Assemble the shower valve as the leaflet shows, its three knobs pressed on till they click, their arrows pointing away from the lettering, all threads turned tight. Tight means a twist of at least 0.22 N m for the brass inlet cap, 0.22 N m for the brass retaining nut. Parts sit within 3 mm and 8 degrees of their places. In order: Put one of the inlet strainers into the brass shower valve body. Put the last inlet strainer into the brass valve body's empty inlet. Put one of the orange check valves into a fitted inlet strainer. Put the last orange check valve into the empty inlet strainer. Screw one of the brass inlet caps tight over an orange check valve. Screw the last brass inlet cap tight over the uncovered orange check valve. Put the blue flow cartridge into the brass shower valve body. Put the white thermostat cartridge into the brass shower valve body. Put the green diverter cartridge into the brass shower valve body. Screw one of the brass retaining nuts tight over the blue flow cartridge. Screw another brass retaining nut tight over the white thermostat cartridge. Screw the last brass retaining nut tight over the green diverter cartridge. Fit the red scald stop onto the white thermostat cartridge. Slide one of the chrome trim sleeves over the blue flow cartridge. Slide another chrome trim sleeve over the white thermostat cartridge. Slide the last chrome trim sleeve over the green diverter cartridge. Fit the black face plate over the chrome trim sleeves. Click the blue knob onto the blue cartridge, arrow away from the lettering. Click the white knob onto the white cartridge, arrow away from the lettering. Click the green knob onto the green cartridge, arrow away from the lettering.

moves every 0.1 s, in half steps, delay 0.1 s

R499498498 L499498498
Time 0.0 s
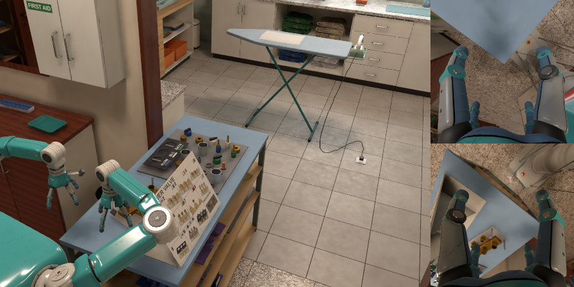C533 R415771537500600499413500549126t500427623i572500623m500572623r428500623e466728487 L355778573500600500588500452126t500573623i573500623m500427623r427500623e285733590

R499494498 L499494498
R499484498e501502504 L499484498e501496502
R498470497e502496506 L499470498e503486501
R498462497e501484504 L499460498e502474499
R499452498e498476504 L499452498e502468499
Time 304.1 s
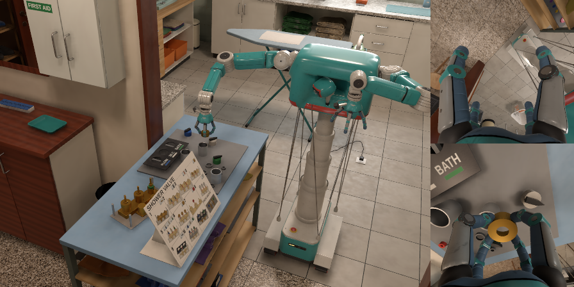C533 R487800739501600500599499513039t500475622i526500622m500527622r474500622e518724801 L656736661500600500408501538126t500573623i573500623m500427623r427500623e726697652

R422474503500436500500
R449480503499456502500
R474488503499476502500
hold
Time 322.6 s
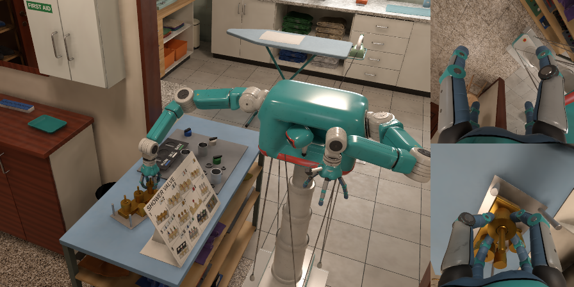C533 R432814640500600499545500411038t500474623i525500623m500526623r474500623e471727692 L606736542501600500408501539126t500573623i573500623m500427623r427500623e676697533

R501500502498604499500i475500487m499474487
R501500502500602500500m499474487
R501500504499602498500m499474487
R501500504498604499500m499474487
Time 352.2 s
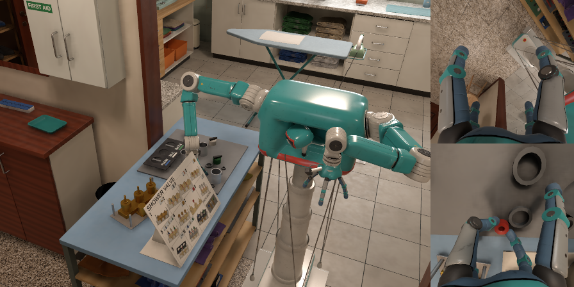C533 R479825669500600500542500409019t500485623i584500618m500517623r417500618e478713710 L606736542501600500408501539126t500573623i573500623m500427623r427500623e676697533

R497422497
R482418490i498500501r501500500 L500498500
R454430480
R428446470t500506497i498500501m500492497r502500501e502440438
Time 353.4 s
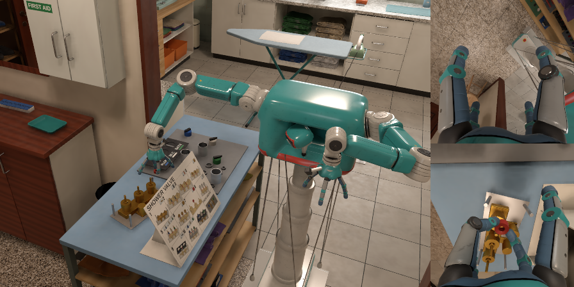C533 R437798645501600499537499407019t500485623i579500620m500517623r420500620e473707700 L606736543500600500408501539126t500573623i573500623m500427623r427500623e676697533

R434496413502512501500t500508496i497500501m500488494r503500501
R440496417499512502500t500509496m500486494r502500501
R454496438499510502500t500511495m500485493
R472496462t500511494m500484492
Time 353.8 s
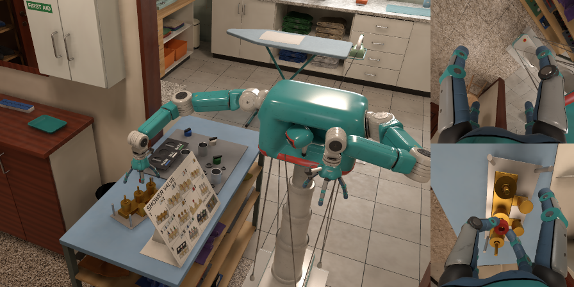C533 R422798626501600500528500404018t500485623i575500621m500517623r424500622e469728679 L606736542501600500408501539126t500573623i573500623m500427623r427500623e676697533

R487496481t500509495m500487494
Rt500505498m500492497
Rt500504498i502500499m500493497r498500499
Ri503500499r497500499
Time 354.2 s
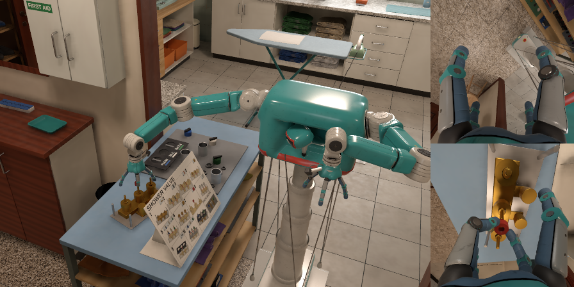C533 R420797623500600500528500404018t500485623i576500621m500517623r424500622e468729676 L606736542501600500408501539126t500573623i573500623m500427623r427500623e676697533

Ri504500499r496500498
Ri503500499
R502504501
R503514503499500502500
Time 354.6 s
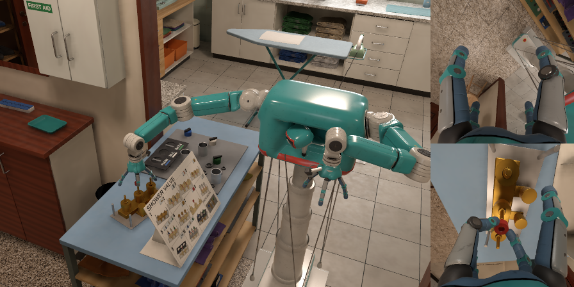C533 R421798623500600500528500404019t500485623i580500620m500517623r420500620e468730676 L606736542501600500408501539126t500573623i573500623m500427623r427500623e676697533

R503522503
R501524502
R499526502
R500528500
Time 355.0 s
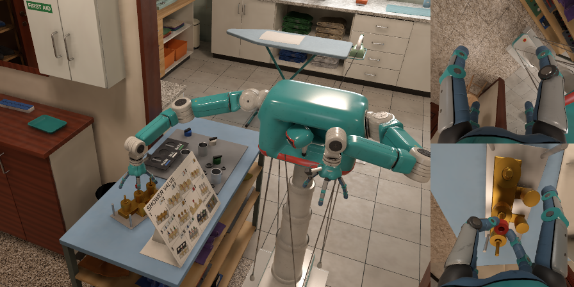C533 R421803624499600500527500404019t500485623i580500620m500517623r420500620e469732676 L606736542501600500408501539126t500573623i573500623m500427623r427500623e676697533

R502528501
R501526502
R501518502
R499506502
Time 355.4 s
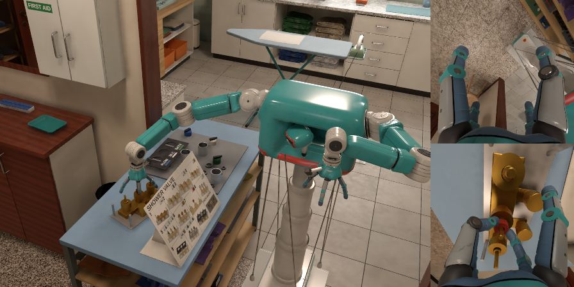C533 R421809624499600500528500404019t500485623i580500620m500517623r420500620e470736674 L606736542501600500408501539126t500573623i573500623m500427623r427500623e676697533

hold
hold
hold
R502498501
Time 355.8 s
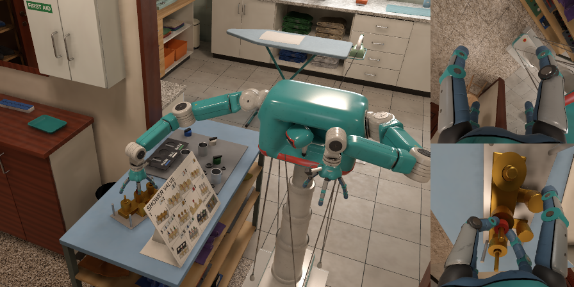C533 R421809624499600500528500404019t500485623i580500620m500517623r420500620e470736673 L606736542501600500408501539126t500573623i573500623m500427623r427500623e676697533

Rt500504498m500495498r499500500
Rt500501500m500499500r499500500
Rt500499500m500501500r501500500
Rt500497500m500502500r501500500
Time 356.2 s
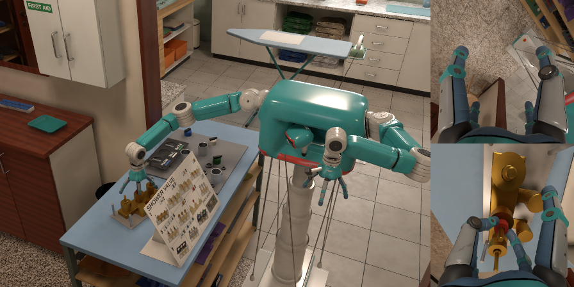C533 R421809624499600500528500404020t500484623i580500620m500517623r419500619e470736673 L606736542501600500408501539126t500573623i573500623m500427623r427500623e676697533

Rt500496500m500504500
Rt500494500i502500499m500505500r498500499
Ri509500495m500504500r491500495
Ri511500493r488500492
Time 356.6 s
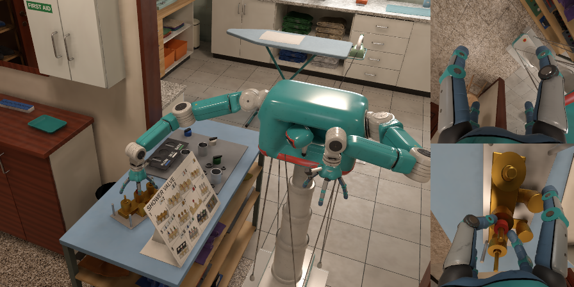C533 R421810624499600500528500404029t500479623i581500619m500521623r419500619e470736673 L606736542501600500408501539126t500573623i573500623m500427623r427500623e676697533

Ri510500493r489500492
Ri507500494r492500494
R500492500i507500494r495500496
R500472500r497500497
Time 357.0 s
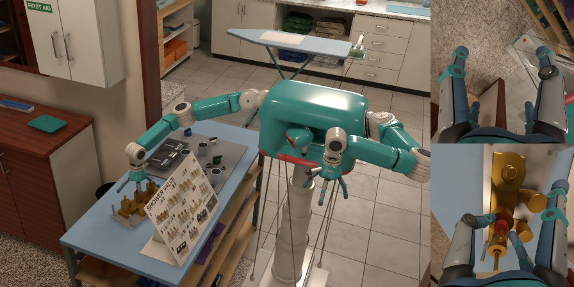C533 R421809623499600500528500404032t500477623i592500612m500523623r406500610e470736673 L606736542501600500408501539126t500573623i573500623m500427623r427500623e676697533

R503454505498506501500i505500495r498500498
R509444513498524501500i503500497
R516446522498544499500i503500497
R520466529501564498500
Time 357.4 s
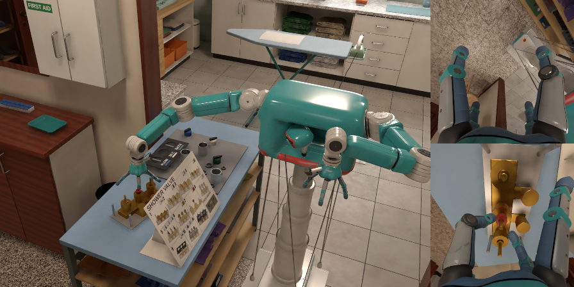C533 R422800625499600499516499401032t500477623i594500611m500523623r404500609e469731678 L606736542501600500408501539126t500573623i573500623m500427623r427500623e676697533

R525488535501576498500
R527498535498582499500
R529498536498582499500
R529496536499582498500e505470537
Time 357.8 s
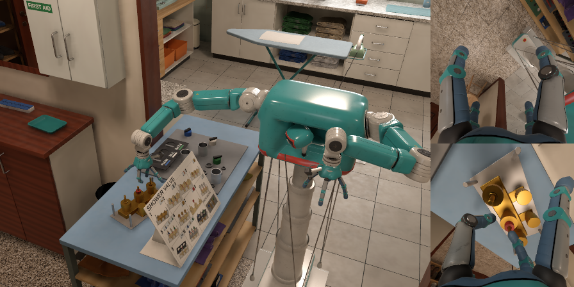C533 R427798632499600499460499408032t500477623i594500611m500523623r404500608e470726687 L606736542501600500408501539126t500573623i573500623m500427623r427500623e676697533

R527496535499580498500
R525498535500576500500
R524498532500570500500
R518496522498552499500
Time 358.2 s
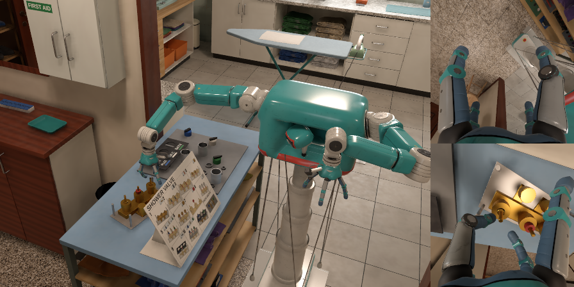C533 R433798640499600500416500445032t500477623i594500611m500523623r404500608e471719695 L606736542501600500408501539126t500573623i573500623m500427623r427500623e676697533

R512498514498534499500
R506498508500516500500
hold
hold
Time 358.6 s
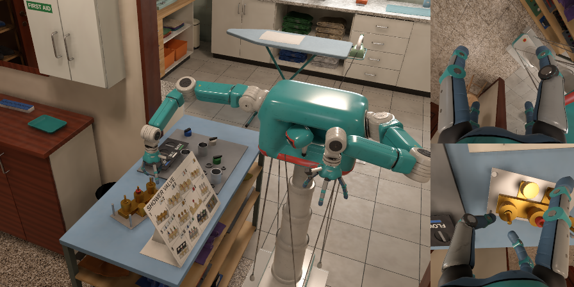C533 R435798642500600500406499465032t500477623i594500611m500523623r404500608e472716699 L606736542501600500408501539126t500573623i573500623m500427623r427500623e676697533

hold
Rt500496502i501500499m500504502r501500502
Rt500482504i495500503m500518504r508500506
Rt500465503i486500509m500535503r516500511
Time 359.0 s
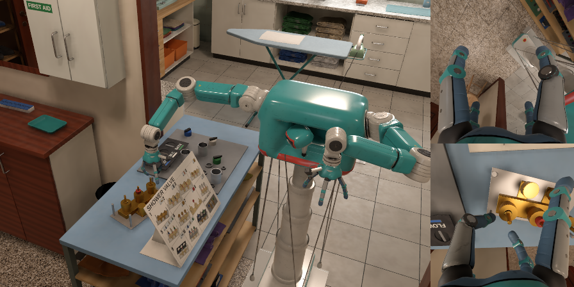C533 R435798642500600500406500465044t500471626i592500613m500528625r406500610e472716698 L606736542501600500408501539126t500573623i573500623m500427623r427500623e676697533

Rt500459498i482500510m500542498r520500512
Rt500470496i486500507m500533496r516500509
Rt500483496i494500502
Ri499500499
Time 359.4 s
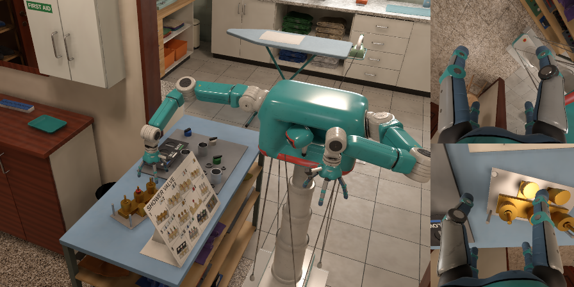C533 R435798642500600500406500465126t500430624i570500625m500570624r425500622e472716698 L606736542501600500408501539126t500573623i573500623m500427623r427500623e676697533

Ri502500498
Ri503500497
Ri504500497 B496500499
B485500499
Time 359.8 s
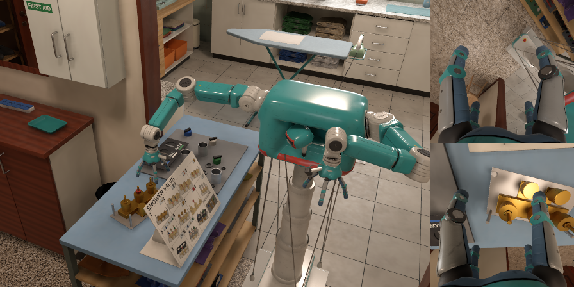C533 R435798642500600500407500465126t500427623i569500626m500572624r427500623e472716698 L606736542501600500408501539126t500573623i573500623m500427623r427500623e676697533

B472500499
B460500499
L505494510 B450500499
B443500499
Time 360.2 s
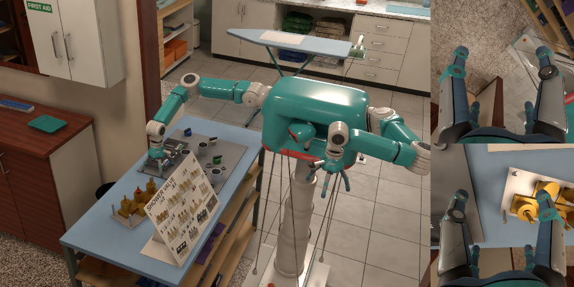C533 R441798655500600500407500465126t500427623i572500623m500572624r427500623e477716709 L611736555501600500408501539126t500573623i573500623m500427623r427500623e680697544

B439500499
B439500499
B443500499
B451500499
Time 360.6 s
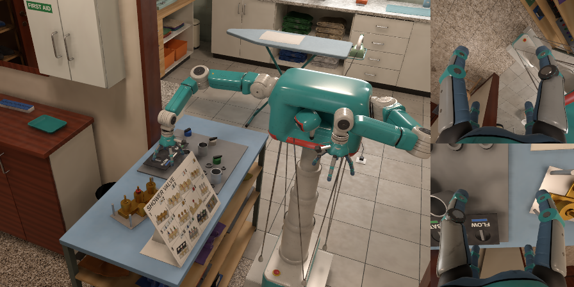C533 R452797682500600500406499465126t500427623i572500623m500572624r427500623e489716738 L623736582500600500408501539126t500573623i573500623m500427623r427500623e692697573

B460500499
B472500499
B486500499
hold
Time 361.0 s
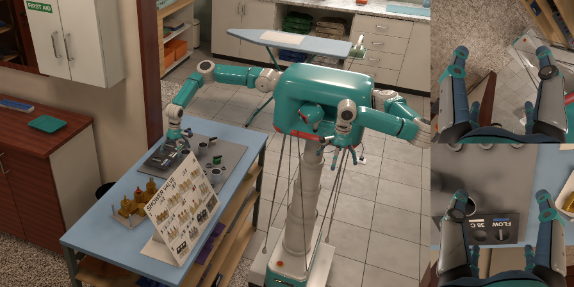C533 R457797693499600499406499465126t500427623i572500623m500572624r427500623e493716748 L628736593500600500408501539126t500573623i573500623m500427623r427500623e697697583

hold
hold
hold
hold
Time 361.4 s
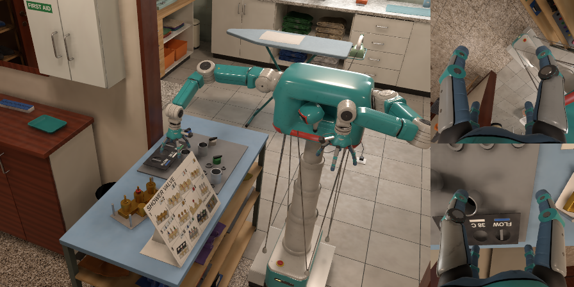C533 R457798693500600500406500465126t500427623i572500623m500572624r427500623e494716749 L627736593501600500408501539126t500573623i573500623m500427623r427500623e697697584

hold
hold
hold
hold
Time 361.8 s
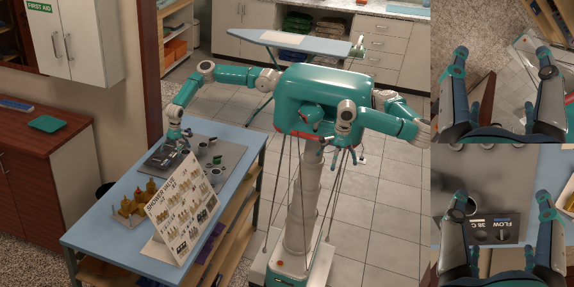C533 R457798693500600500406500465126t500427623i572500623m500572624r427500623e494716749 L627736593501600500408501539126t500573623i573500623m500427623r427500623e697697584

R519500493t500503500i498500500m500498500r503500500
R539506482t500511500i489500500m500490500r512500500
R563512471t500512500i488500500m500489500r512500500
R586516463t500510499i489500499m500490499r511500499
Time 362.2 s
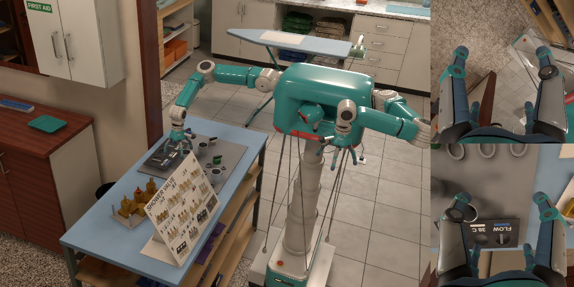C533 R465799689500600500406500465113t500437623i563500624m500563624r437500623e494716749 L627736593501600500408501539126t500573623i573500623m500427623r427500623e697697584

R599518457t500507500i490500499m500491499r511500500
R604518454t500506500i489500500m500490500r512500500
R604520452t500505500i488500500m500489500r513500500
R604520454t500506500i488500500m500488500r512500500
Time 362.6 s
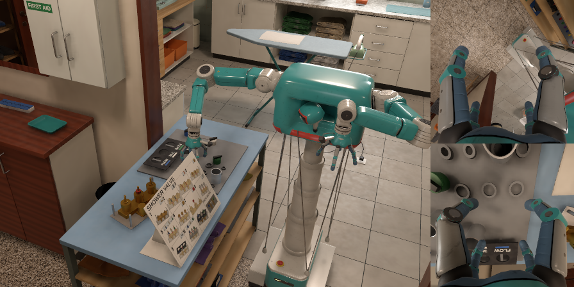C533 R487804680499600500406499465093t500445623i550500623m500552623r451500623e494723747 L627736593501600500408501539126t500573623i573500623m500427623r427500623e697697584

R601518457t500507500i494500500m500489500r505500500
R591516461t500508500i495500500m500495500r505500500
R570512469t500509500i496500500m500496500
R546506478t500501500i499500500m500499500r501500500
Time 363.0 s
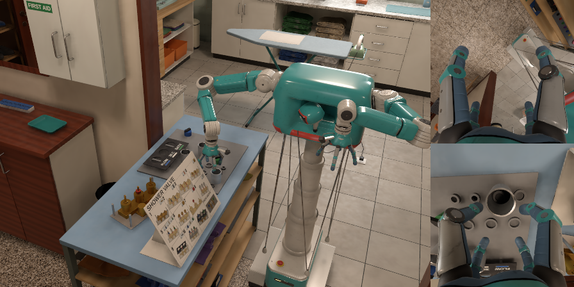C533 R506808671499600500406499465075t500455623i542500623m500543623r458500623e494736741 L627736593501600500408501539126t500573623i573500623m500427623r427500623e697697584

R524502490t500502500i491500499m500491499r509500499
Rt500503500i498500500m500498500r501500500
Rt500505499i495500499m500495499r504500499
Rt500510499i490500498m500490498r510500498
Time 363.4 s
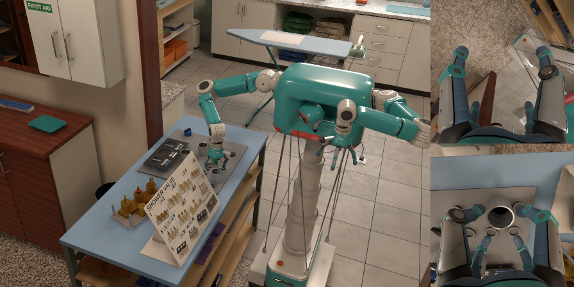C533 R509808670500600500406500465067t500457623i538500623m500538623r462500623e495738739 L627736593501600500408501539126t500573623i573500623m500427623r427500623e697697584

Rt500502500i502500500m500502500r498500500
Ri505500501r495500501
Rm500507501
R501500502
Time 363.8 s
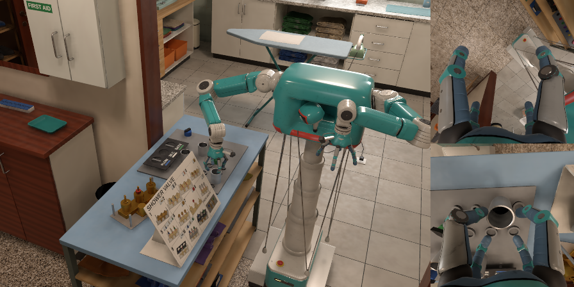C533 R509808670500600500406500465065t500461623i539500623m500539623r461500623e495738739 L627736593501600500408501539126t500573623i573500623m500427623r427500623e697697584

Rt500499500
R501498502
hold
hold
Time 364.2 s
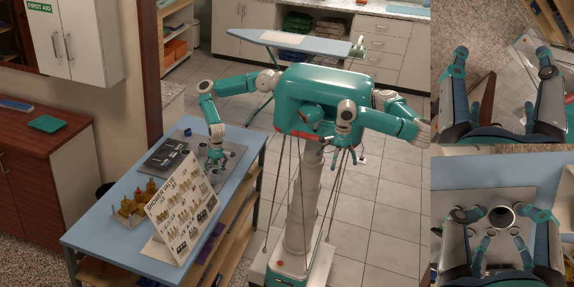C533 R509808670500600500406500465067t500460623i540500623m500540623r460500623e495738739 L627736593501600500408501539126t500573623i573500623m500427623r427500623e697697584

R503514503
R505532504
R505536504
R504526501
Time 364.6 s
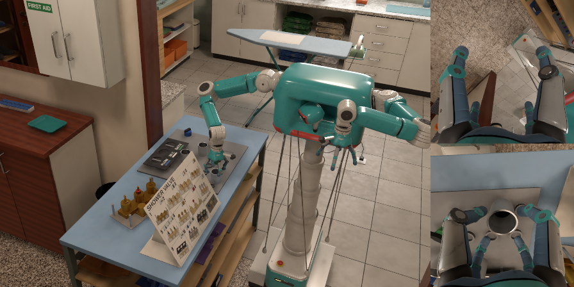C533 R509814671500600500406500465067t500460623i540500623m500540623r460500623e496741739 L627736593501600500408501539126t500573623i573500623m500427623r427500623e697697584

R502514501
hold
hold
Rt500504500i496500500m500496500r504500500
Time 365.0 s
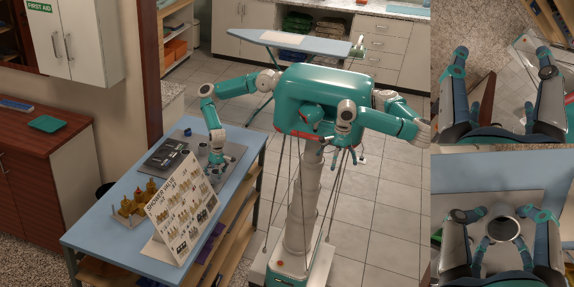C533 R510816670500600500406500465067t500460623i540500623m500540623r460500623e497743739 L627736593501600500408501539126t500573623i573500623m500427623r427500623e697697584

Rt500505500i495500500m500495500r505500500
Rt500505500i495500500m500495500r505500500
Rt500505500i495500500m500495500r505500500
Rt500505500i495500500m500495500r505500500
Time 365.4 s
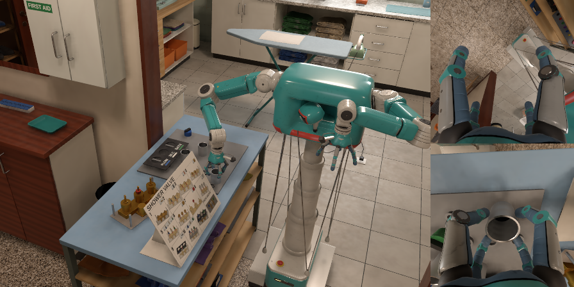C533 R510816670500600500406500465056t500466623i535500623m500535623r465500623e497743739 L627736593501600500408501539126t500573623i573500623m500427623r427500623e697697584

Rt500505500i495500500m500495500r505500500
R499498502t500505500i495500500m500495500r505500500
Rt500501500i498500500m500498500r502500500
Rt500507498i489500497m500489497r510500497
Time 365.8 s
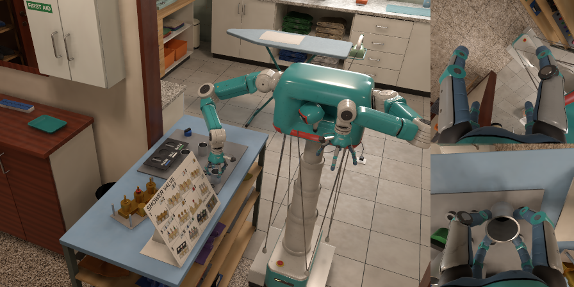C533 R510816670500600500406500465051t500468624i533500624m500533624r468500624e497743739 L627736593501600500408501539126t500573623i573500623m500427623r427500623e697697584

Rt500513495i480500493m500480493r519500493
Rt500517493i475500490m500476490r524500490
Rr523500491
Rt500516494
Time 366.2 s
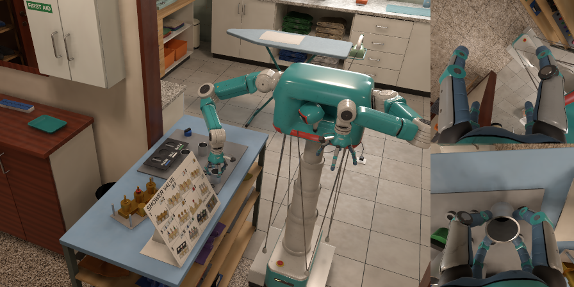C533 R509816671500600500406500465048t500470623i531500623m500531623r470500623e497743739 L627736593501600500408501539126t500573623i573500623m500427623r427500623e697697584

Ri477500491
hold
hold
hold
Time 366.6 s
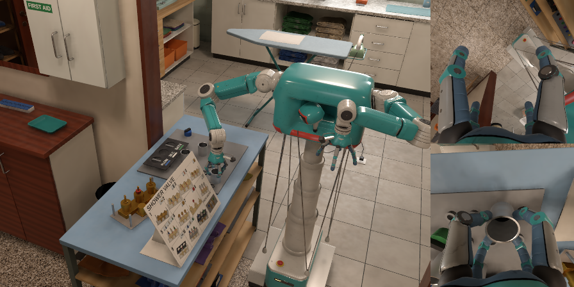C533 R509816671500600500406500465048t500470623i531500623m500531623r470500623e497743739 L627736593501600500408501539126t500573623i573500623m500427623r427500623e697697584

hold
R502496501
hold
hold
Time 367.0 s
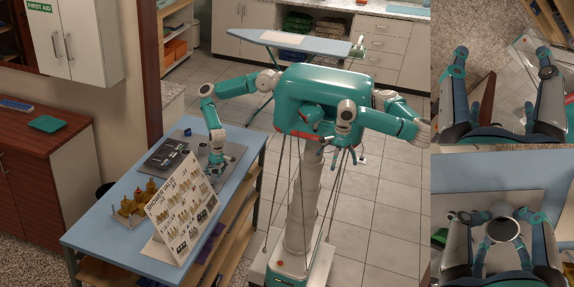C533 R510816671500600500406500465048t500470623i531500623m500531623r470500623e497743739 L627736593501600500408501539126t500573623i573500623m500427623r427500623e697697584

R500498500
hold
R498486501
R495464503
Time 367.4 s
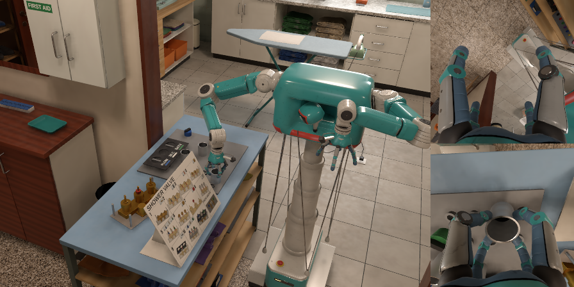C533 R509815670500600500406500465048t500470623i531500623m500531623r470500623e496742739 L627736593501600500408501539126t500573623i573500623m500427623r427500623e697697584

R469450505
R429448512500498500500
R398452519501496498500
R385454522501496498500
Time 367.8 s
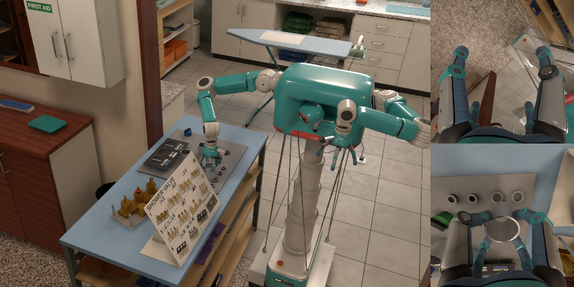C533 R496805673500600500407500463048t500470623i531500623m500531623r470500623e493731742 L627736593501600500408501539126t500573623i573500623m500427623r427500623e697697584

R381456520500496500500
R381456520499496502500
R383456521499496502500
R381454520500494500500
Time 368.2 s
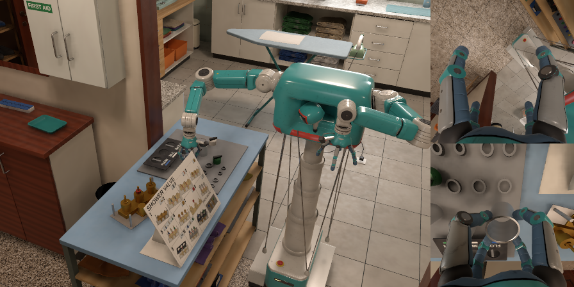C533 R470796677500600500408500461048t500470623i531500623m500531623r470500623e492722743 L627736593500600500408500539126t500573623i573500623m500427623r427500623e697697584

R383456519
R389458521502496501500
R407466518502496501500
R431474513
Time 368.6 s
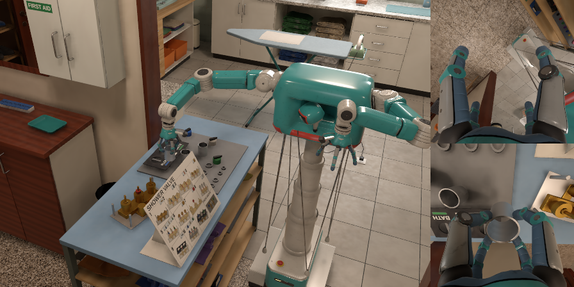C533 R448788680501600500409501458048t500470623i531500623m500531623r470500623e491722738 L627736593500600500408501539126t500573623i573500623m500427623r427500623e697697584

R462484509499498502500
R486492506
hold
hold
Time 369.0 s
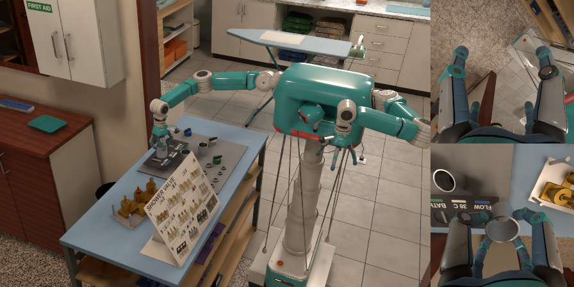C533 R441786681500600500410500457048t500470623i531500623m500531623r470500623e490722734 L627736593501600500408501539126t500573623i573500623m500427623r427500623e697697584

hold
B502500500
B510500500
B521500500
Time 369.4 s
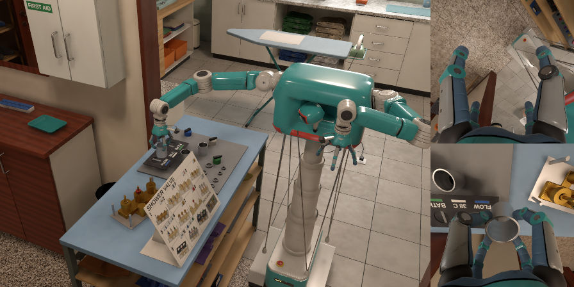C533 R441786681500600500410500457048t500470623i531500623m500531623r470500623e490722734 L627736592500600500408501539126t500573623i573500623m500427623r427500623e697697583

B532500500
B542500500
B550500500
B557500500
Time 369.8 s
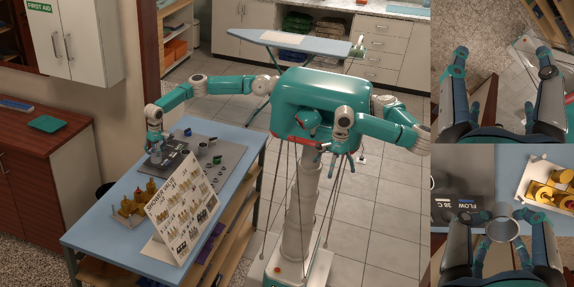C533 R435786666500600500410500457048t500470623i531500623m500531623r470500623e484722722 L621736578500600500408501539126t500573623i573500623m500427623r427500623e692697571

B562500500
B566500500
B567500499
B566500499
